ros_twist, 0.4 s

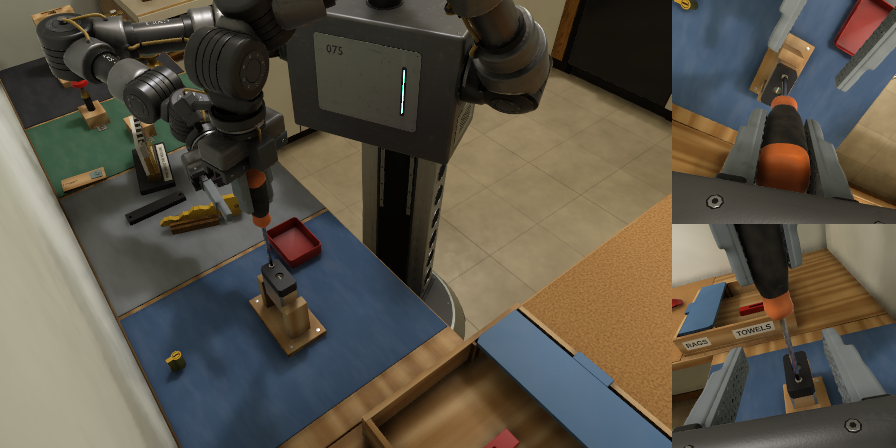R 479 -45 1136, 48 84 -26, 87 -49 0, 60. L 506 1 1191, 1 1 -100, -98 22 -1, 29. Base. Camera 920 370 1689, -60 -35 -72, -46 89 -4

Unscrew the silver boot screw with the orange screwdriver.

right_twist: {linear: {x: 0.000, y: 0.000, z: 0.000}, angular: {x: 0.00, y: 0.00, z: 0.00}}
right_gripper: {position: 0.060}
left_twist: {linear: {x: 0.002, y: 0.004, z: 0.002}, angular: {x: -0.01, y: -0.01, z: 2.23}}
left_gripper: {position: 0.000}
cmd_vel: {linear: {x: 0.000, y: 0.000}, angular: {z: 0.000}}
